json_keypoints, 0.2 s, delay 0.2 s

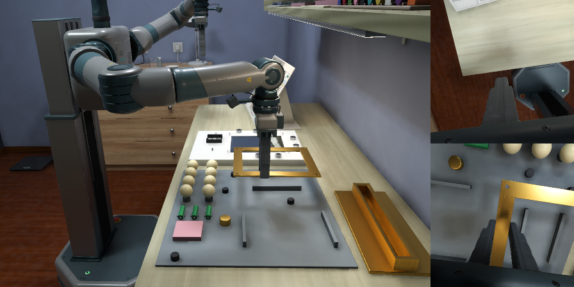R 630 -530 95, 0 0 -100, 0 100 0, 25. L 403 338 302, 0 0 -100, 0 -100 0, 0. Base. Camera 557 -1406 512, -6 93 -36, 100 5 -3
{"right": {"points": [630.5, -529.9, 215.4, 630.4, -552.5, 95.4, 630.4, -507.0, 95.5]}, "left": {"points": [402.3, 338.2, 421.6, 402.6, 327.9, 301.6, 402.5, 347.9, 301.6]}, "base": [0.0, 0.0, 0.000]}

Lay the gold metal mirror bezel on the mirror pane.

{"right": {"points": [623.9, -480.4, 216.2, 624.2, -489.4, 96.1, 624.1, -469.4, 96.3]}, "left": {"points": [402.1, 338.3, 421.6, 402.5, 327.9, 301.6, 402.4, 348.1, 301.6]}, "base": [0.0, -0.2, 0.000]}
